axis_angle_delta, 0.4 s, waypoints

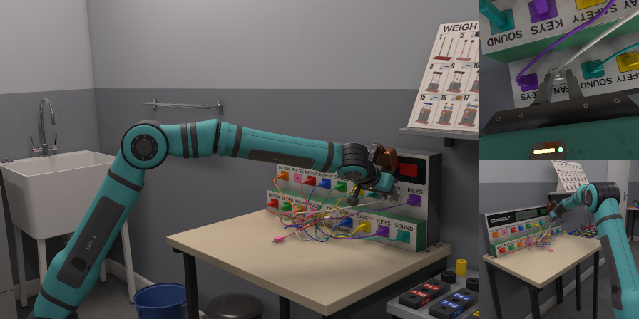R 1037 -236 143, 78 24 -58, -29 96 0, 27. Camera 66 -1405 531, 38 91 -18, 92 -39 -4

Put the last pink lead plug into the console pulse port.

position: -0.6 -0.3 0.6; rotation: 0.43 -0.71 -0.55 0.2
